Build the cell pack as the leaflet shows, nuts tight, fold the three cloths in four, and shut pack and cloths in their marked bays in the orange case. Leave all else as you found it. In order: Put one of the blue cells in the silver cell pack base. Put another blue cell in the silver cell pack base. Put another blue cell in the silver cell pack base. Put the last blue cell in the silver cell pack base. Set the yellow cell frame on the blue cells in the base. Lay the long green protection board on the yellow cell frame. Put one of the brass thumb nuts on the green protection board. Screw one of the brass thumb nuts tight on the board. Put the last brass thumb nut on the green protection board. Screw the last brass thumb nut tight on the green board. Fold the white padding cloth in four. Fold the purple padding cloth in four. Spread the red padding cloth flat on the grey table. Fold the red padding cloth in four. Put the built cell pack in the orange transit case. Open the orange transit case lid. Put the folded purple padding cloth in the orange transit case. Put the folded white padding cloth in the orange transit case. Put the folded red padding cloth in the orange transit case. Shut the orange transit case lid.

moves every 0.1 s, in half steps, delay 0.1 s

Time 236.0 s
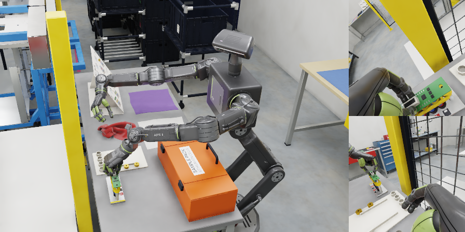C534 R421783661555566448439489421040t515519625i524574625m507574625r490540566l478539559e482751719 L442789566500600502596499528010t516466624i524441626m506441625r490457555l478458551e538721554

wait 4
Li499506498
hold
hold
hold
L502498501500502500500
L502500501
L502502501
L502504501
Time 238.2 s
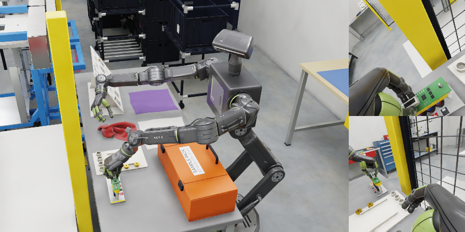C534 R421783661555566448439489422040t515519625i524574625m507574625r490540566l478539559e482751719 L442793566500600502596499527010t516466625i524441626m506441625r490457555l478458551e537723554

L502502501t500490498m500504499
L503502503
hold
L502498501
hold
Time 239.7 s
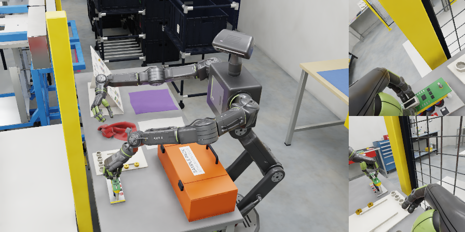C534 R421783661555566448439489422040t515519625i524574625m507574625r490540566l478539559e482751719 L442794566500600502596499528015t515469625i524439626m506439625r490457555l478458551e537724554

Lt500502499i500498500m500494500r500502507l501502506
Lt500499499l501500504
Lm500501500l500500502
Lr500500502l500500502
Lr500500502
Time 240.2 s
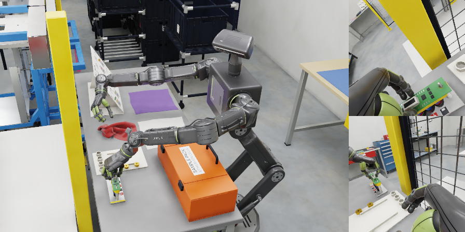C534 R421783661555566448439489422040t515519625i524574625m507574625r490540566l478539559e482751719 L442794566500600502596499527022t515472624i524435626m506433625r490460563l478460556e537724554

Lm500501500r500500502
Lm500501500r500500502l501500501
Lr500500502l501500501
hold
Ll500501501
L502494501t500501500i500499500m500499500
L502486501
L502474501t500504500i500496500m500496500
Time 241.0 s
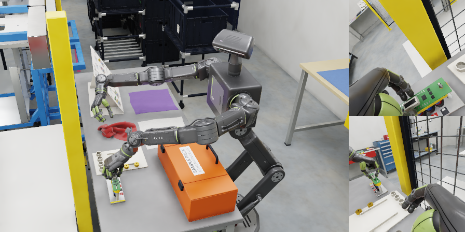C534 R421783661555566448439489422040t515519625i524574625m507574625r490540566l478539559e482751719 L442793566500600502596499528022t515472624i524435626m506435625r490460566l478461559e537723554

L503464503t500503500m500497500
L503464503t500504500i500496500m500496500
L502470501t500502500m500498500
L502478501
hold
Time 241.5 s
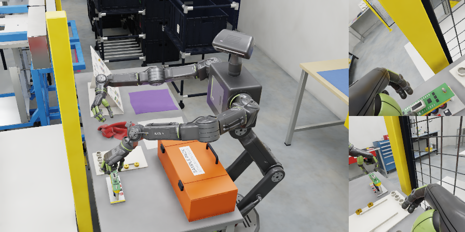C534 R421783661555566448439489422040t515519625i524574625m507574625r490540566l478539559e482751719 L442785567500600502596499527031t515476624i524430626m506430625r490460566l478461559e539721554

hold
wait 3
Lt500503501i499496501m500503498
Lt500513502i497485502m499516488
Lt500526501i495474500m499526469
Lt500531498i495472497m500522459
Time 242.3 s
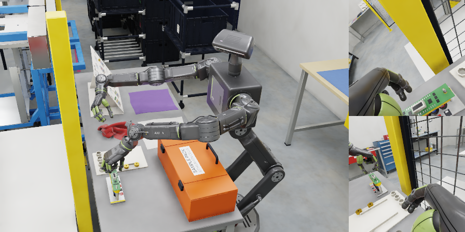C534 R421783661555566448439489421040t515519625i524574625m507574625r490540566l478539559e482751719 L442785567500600502596499527038t515484626i522420628m506441618r490460566l478461559e539720554

Lt500524497i494479496m501508467
Lm501501480
hold
Li499500500m500501496
Lt500499500i499501500
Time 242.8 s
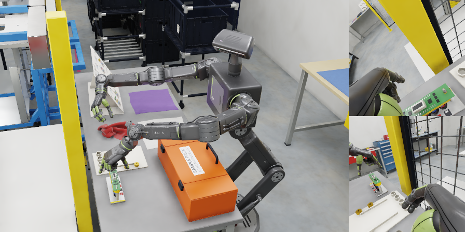C534 R421783661555566448439489421040t515519625i524574625m507574625r490540566l478539559e482751719 L442785567500600502596499527072t515512623i515394624m506457575r490460566l478461559e539720554

L504498505i500501500m500500499
L507498508t500498501i500503501
L512498517498500501500i500502501
L516498526t500496501i500504501
L519498534
L520498538t500494501i500505501e499488504
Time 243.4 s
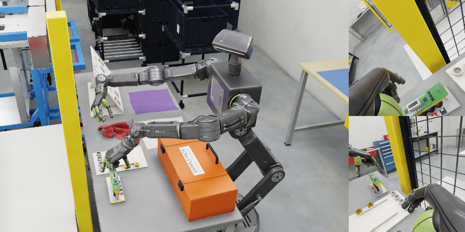C534 R421783661555566448439489421040t515519625i524574625m507574625r490540566l478539559e482751719 L444785570500600501596499527067t515510624i515398625m506457574r490460566l478461559e539719553

L522500539t500495501i500505501r500500499e498484507
L522500539t500496500i500505500r501500500e497490505
L522500539t500499500i500501500r501500500
L522500539t500496501i500504501m500500499r500500499l501499499
L522500539498500501500t500496500i500504500m500499500r499500500l501500500
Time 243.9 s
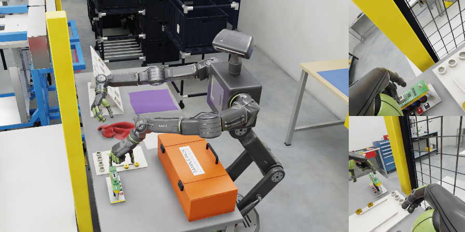C534 R421783661555566448439489422040t515519625i524574625m507574625r490540566l478539559e482751719 L449786580500600501596500528057t515503625i515405626m506457574r491460566l478461559e540716554

L522500539i500503500m500500501
L522500539t500494499i500501499m500500501r500500501l500500501
L523500541499498498500t500495499i500503499
L522504537t500497500
L519510536500500500500t500496500i500505500
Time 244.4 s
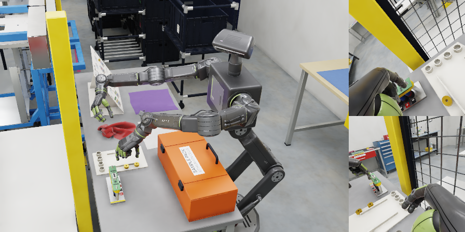C534 R421783661555566448439489421040t515519625i524574625m507574625r490540566l478539559e482751719 L455786591500600500596500529047t515495624i515409625m506456575r490460566l479461560e539714555

L519516534t500495500i500506500e487500512
L516522533t500496500i500507500
L516526531t500496500i500506500
L515530529t500496500i500506500
L514530527i500505500
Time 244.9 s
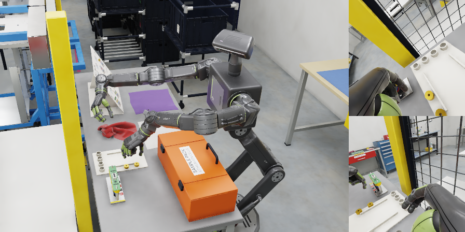C534 R421783661555566448439489421040t515519625i524574625m507574625r490540566l478539559e482752719 L459792600500600500596500529037t515490624i515418625m506456575r490460566l479461560e536715558

L514530527t500493500i500505500
L512528526t500497500i500505500
L511524522t500496500
L508516514t500496500
L507508508t501500500i499500500
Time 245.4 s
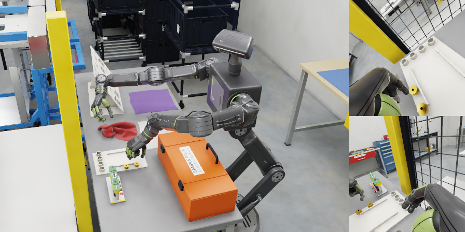C534 R421783661555566448439489422040t515519625i524574625m507574625r490540566l478539559e482752719 L462800607500600500596501529027t515484624i516426625m506456575r490460566l479461560e532720560

L504502505t500496499i500505499m500500498r500500499l500500499
Lt500498500i500501500m500500499r500500499l501500500
Lt500496500i500503500l500500499
Lt500499501i500498501m500500501r500500501l500500501
hold
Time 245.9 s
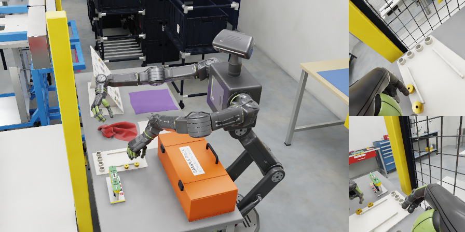C534 R421783661555566448439489422040t515519625i524574625m507574625r490540566l478539559e482752719 L463802608500600500596501529022t515479624i515428625m506456573r490460566l479461559e531721561

Lt500501500
hold
L504500499
Ll500500499
L502498499
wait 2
L502504499t500499500i500501500e495498506
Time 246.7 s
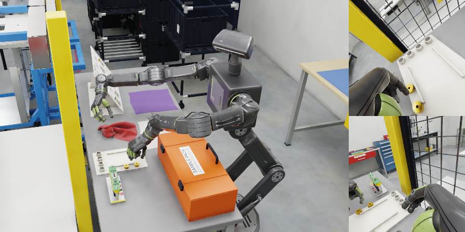C534 R421783661555566448439489422040t515519625i524574625m507574625r490540566l478539559e482752719 L463802607500600500596500529023t515479624i515427626m506457574r490460567l478461559e531721561

L501510498
L501514498t500494499i500506499m500500499r500500498
L501520498t500499500i500501500m500500501r500500499
L501522498m500500501
L502520499m500500501r500500501
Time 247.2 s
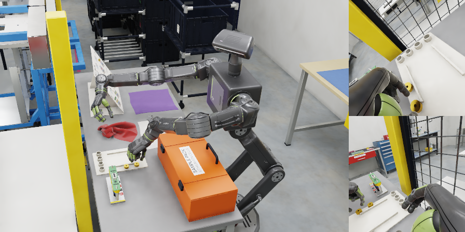C534 R421783661555566448439489422040t515519625i524574625m507574625r490540566l478539559e482752719 L463805607500600500596500528017t515476624i516430625m506457574r490460565l478461559e530722561

L502516499
L504512499
L502506499
hold
L502498501
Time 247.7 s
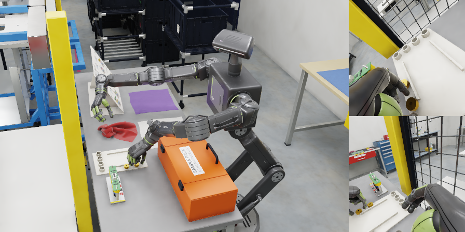C534 R421783661555566448439489421040t515519625i524574625m507574625r490540566l478539559e482752719 L463810607500600500596500529020t515478624i516428626m506457575r490460566l478461559e530725561

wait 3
L502500499
hold
L502502499
L502502501499500498500
L502502501
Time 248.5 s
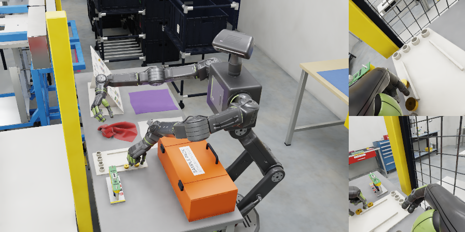C534 R421783661555566448439489422040t515519625i524574625m507574625r490540566l478539559e482752719 L462810607499600500596501528020t515478624i516428626m506457575r490460566l478461559e530726561

L502502499
L502502499
L502502501
Li499501500
L502498499
L502498499
